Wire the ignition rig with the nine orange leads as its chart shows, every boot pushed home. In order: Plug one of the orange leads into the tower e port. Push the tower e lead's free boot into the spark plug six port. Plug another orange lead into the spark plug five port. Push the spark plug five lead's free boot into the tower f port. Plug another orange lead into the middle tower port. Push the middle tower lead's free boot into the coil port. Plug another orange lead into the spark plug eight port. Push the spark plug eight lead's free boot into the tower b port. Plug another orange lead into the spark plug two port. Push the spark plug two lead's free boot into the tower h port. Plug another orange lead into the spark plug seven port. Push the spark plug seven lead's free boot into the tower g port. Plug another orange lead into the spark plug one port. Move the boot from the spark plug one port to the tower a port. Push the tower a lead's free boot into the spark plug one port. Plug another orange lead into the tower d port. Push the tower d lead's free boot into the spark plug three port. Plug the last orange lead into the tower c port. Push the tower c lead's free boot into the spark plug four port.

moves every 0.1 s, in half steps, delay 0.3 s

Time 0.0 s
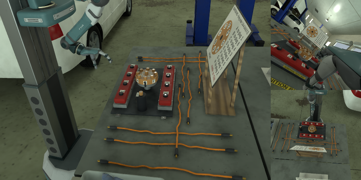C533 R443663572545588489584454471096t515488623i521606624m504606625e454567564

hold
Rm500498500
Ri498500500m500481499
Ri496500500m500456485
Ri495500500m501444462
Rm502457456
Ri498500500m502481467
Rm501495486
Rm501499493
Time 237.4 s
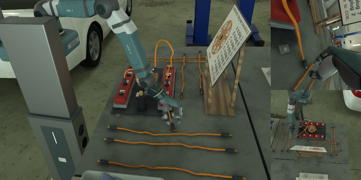C533 R533694469501588453599506514016t515525624i515569626m506543575e469565504

R499532507
R499524504500498500500
hold
R500504503500500500500
hold
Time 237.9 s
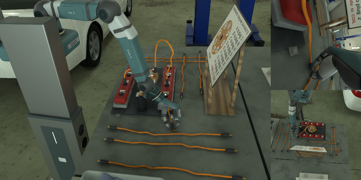C533 R532701472504587451598506517016t515525624i515569626m506543575e470570505

R500500500
Rt500504501i500494500
hold
Rt500505500i500494500
Rt500506500i500494500
Rt500506500i501494500
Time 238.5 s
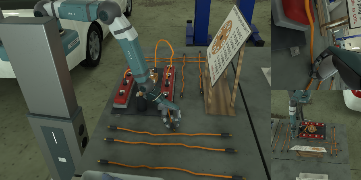C533 R532702472504587451598506518016t515525624i515568626m506543575e470572505

Rt500505500i501493500
Rt500501499i500497499
Rt501513496i502486495m500500498
Rt503525489i505475488m500500497
Rt504534484i506469483
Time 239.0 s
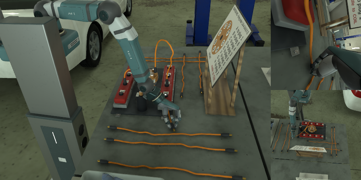C533 R532701472504587451598506518005t515532625i516560627m506543575e470572505

Rt504533485i506470484m500500497
Ri506469484m500500497
Rm500500497
Rm500500497
hold
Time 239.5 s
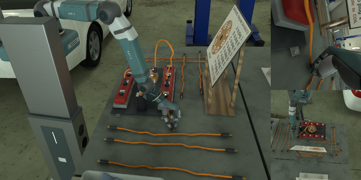C533 R532702472504587451598506518002t515534624i516558625m507543571e470572505

Rm500500497
R500502500
Rm500500497
R500502500
R500504500m500501497
hold
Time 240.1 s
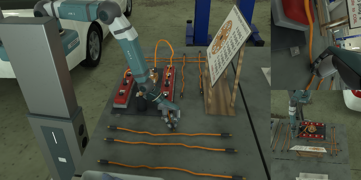C533 R532702472504587451598506518002t515534624i516558625m507544566e470572505

hold
R500500500
hold
hold
hold
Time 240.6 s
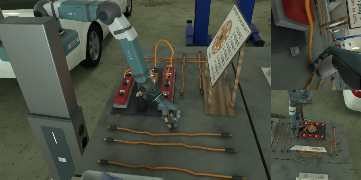C533 R532702472504587451598506518002t515534624i516558625m507545563e470572505

R500500500
hold
hold
hold
Rt505530487i506470485
Rt502515495i502485494
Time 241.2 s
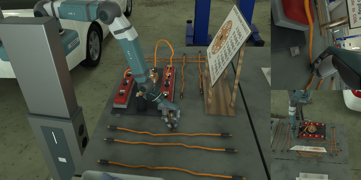C533 R532702472504587451598506518002t515534624i516558625m507545563e470572505

Rt500499500i501500500
Rt499498500i500502500
Rt500496500i500504500
Rt500494500i499507500m500500502
Rt500494500i499508500m500500504
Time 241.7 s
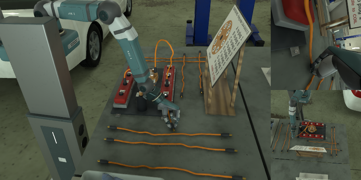C533 R532702472504587451598506518005t515532624i516559626m507545563e470572505

Rt500497500i499505500m500497506
Ri500501500m500499507
Rt500501500m500500504
Rm499501504
R499500501
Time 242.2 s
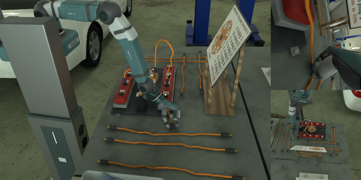C533 R532702472504587451598506518014t515526624i515568626m507542569e470572505

R496502504
R496502504m500500502
hold
hold
hold
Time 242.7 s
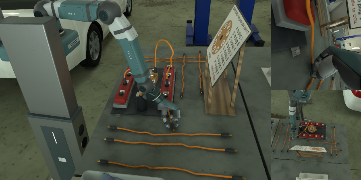C533 R532702473504587451598506518013t515527624i516567626m506543573e470572505

hold
R501502499t500504500i500494500
R503502497
Rt500504500i500494500
Rt500504500i500494500
R500500500i500494500
Rt500499500i500497499
Rt501511496i502487495m500500499
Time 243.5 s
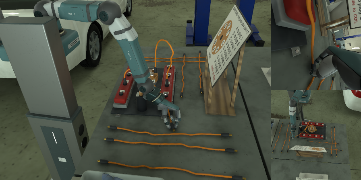C533 R532702472504587451598506518007t515530624i516562626m506543574e470572505

Rt503524491i505476489m500500497
Rt504534485i506470484
R500502500m500500497
Ri506470484m500500497
Rm500500497
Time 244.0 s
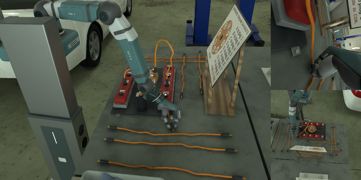C533 R532702472504587451598506518003t515532624i516557625m506543572e470572505

Rm500500497
hold
Rm500500497
hold
R500498500
R499488501t505531486m500500497
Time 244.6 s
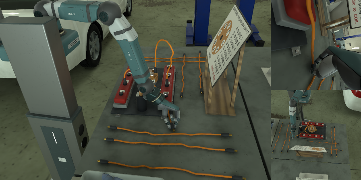C533 R532703472504587451598506518002t515533624i516557625m506544567e470573505

R500474506501502499500
R499456516507506495500
R496446531514514491500m500501499
R490442553525524485500
R481444572536532478500
R472438588544538475500
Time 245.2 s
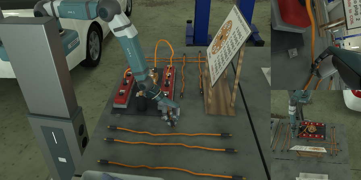C533 R532698474504588452599504516002t515533624i516557625m506544563e470567505

R460434596548542473500
R453436600552542472500
R449442602554542473500
R448452606558538474500
R448462612560536476500
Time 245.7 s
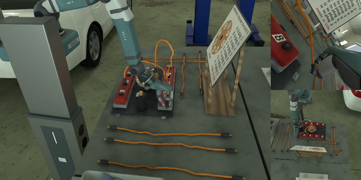C533 R527682494512597480598485485003t515533624i516557625m506545563e469550513

R455470618561530477500
R464472621560524478500
R478472617554518484500
R490474607546512488500
R500484589538506491500
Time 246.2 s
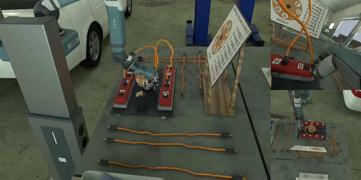C533 R514669526537589525580483442003t515533624i516557625m506545563e469540528

R502498572529502494500
R504512547518500498500
R503520524
R502516510503500500500
hold
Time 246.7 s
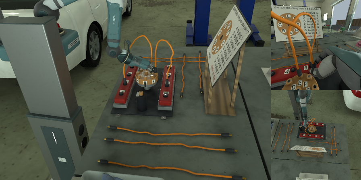C533 R512664548547573549574498433003t515533624i516557625m506545563e470540539

hold
hold
hold
hold
hold
hold
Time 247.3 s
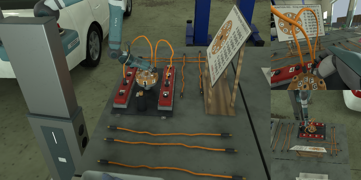C533 R513667551547571552574500433003t515533624i516557625m506545563e472544542

R501504499t506531486
R504510498500500503500
R504510498
R500506500
R500504500
R500506500
R500506500
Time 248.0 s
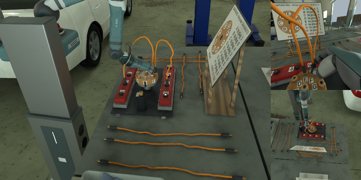C533 R513668551546572552574501433003t516533624i516557625m506545563e472544541

R500504500
R500504500
R500506500
R500506500
R500506500
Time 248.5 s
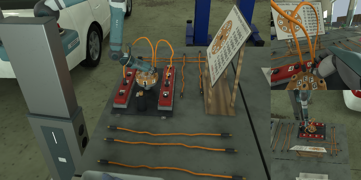C533 R513670551546572552574501433003t516533624i516557625m506545563e473546542

hold
R497504500
hold
hold
hold
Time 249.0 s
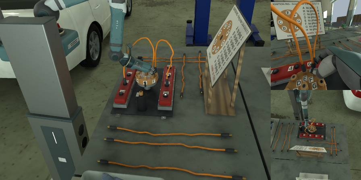C533 R514670551546572552574501433003t517533624i516557625m506545563e473547541

R499508501
R497512500t503529487i505471485
R496512502t503529488i505472486
R496512502
R496514502t503527489i505473487
R496516502
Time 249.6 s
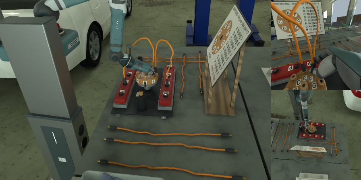C533 R513671551547572552574501433003t517533624i517557625m506545563e473548541

R496516502t502527489i505473487
R496518502
hold
hold
hold
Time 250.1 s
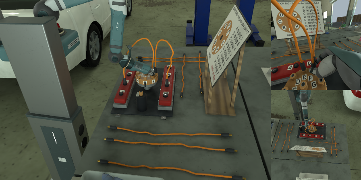C533 R513673551547571552574501433003t518533624i516558625m506545563e474550541

hold
R497504503t500514496i502486495
R497498503t501500500i500499500
Rt500498500i500502500
Rt501496500i500503500
Rt500492500i500508499m500500502
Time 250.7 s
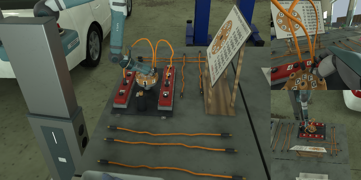C533 R513673551547572552574501433004t517533624i516558625m506545563e474549541

R499500501t498494500i499508499m500500504
Rt498497500i499507499m500499504
Ri499502500m500499507
Rm500500504
Rt499500500m500501504
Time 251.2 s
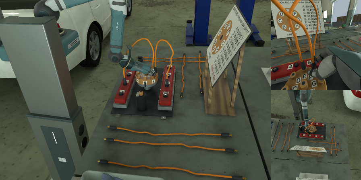C533 R513673551546572552574501433015t517525624i515567625m506545566e474549542

R499498499t499499500i500500501m500499503
R491492492500502500500m500499504
R481482483499504501500m500500502
R473474467495504503500m500501502
R468470449489504506500i500499499
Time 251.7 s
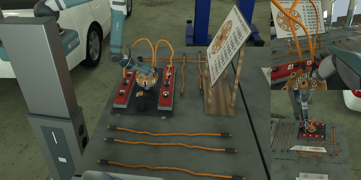C533 R513672551546572552574501433016t515525624i515569626m507543572e474548541

R466470427479502514500
R468470412471498523500
R473466414464486535500
R476458428460472545500
R478448453463460547500
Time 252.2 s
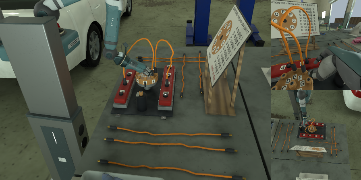C533 R505666538542580542572499430016t515525624i515568625m507544575e468536531

R479440473469452547500
R478434483473448545500
R479430484477446547500
R479430478481444545500
R480430471484440545500
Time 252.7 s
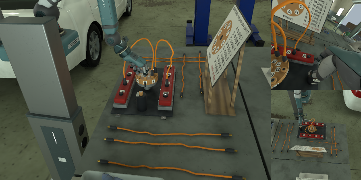C533 R497654524499598520588510454016t515525624i515568625m507544575e449513528

R482428460488438543500
R487426451492438541500
R497426446496440537500
R506426449499440531500
R513432455503446524500
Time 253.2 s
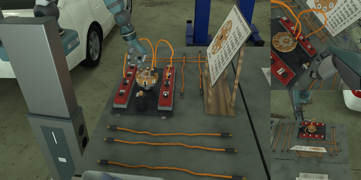C533 R490638517461592496592538494016t515525624i515568625m507544575e437504529

R518442462504456520500
R517454472504466514500
R513466479503474508500
R508480488502486504500
hold
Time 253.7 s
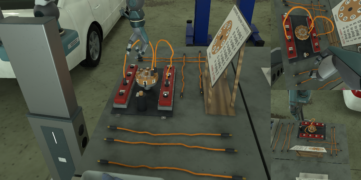C533 R491619504448581473573559535016t515525624i515568625m507544575e435503526

hold
hold
hold
B501500501
B509500505
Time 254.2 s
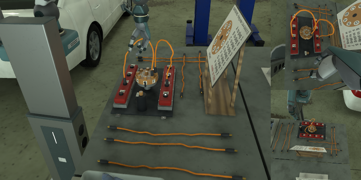C533 R493615501448579467565561544016t515525624i515568625m507544575e436504526

B524500513
B540501522
R502500513 B549501527
R502500510 B551501527
B544501523
B530501518
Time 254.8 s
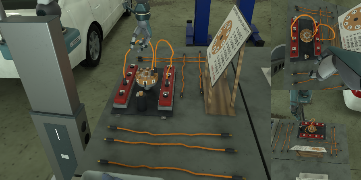C533 R496615512449579466564561547016t515525624i515568625m507544575e438504536

B513500506
B502500492
R498500490 B499500477
B499500462
B500500449
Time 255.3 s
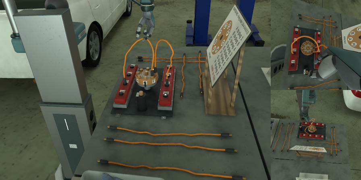C533 R501615540452579462560561551016t515525624i515568625m507544575e442504557

B500500438
R498500496 B500500430
B500500425
B500500424
B500500425
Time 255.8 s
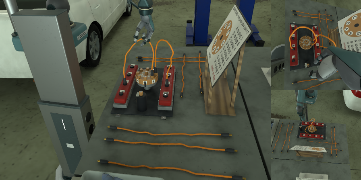C533 R497615521446579471568561540016t515525624i515568625m507544575e441504548

B500500430
B500500438
B500500449
B500500462
R501500501 B500500477
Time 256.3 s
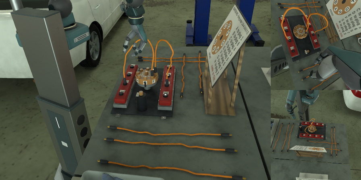C533 R486615497441579485576561522016t515525624i515568625m507544575e439504538

R501500501
R501500501
hold
hold
hold
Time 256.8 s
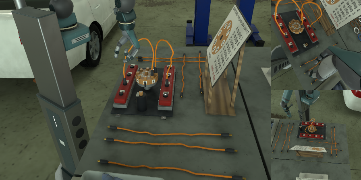C533 R479615486439579492578561513016t515525624i515568625m507544575e437504533

hold
R500506500
R500520500e500518500
R500536500e500536500
R500550500e501548499
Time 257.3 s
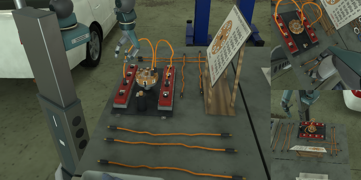C533 R479615486439579492578561513016t515525624i515568625m507544575e437504533

R500552500e503548497
R500548500e501546499
R500544500e500544500
R500542500e499542501
R500538500e497540503
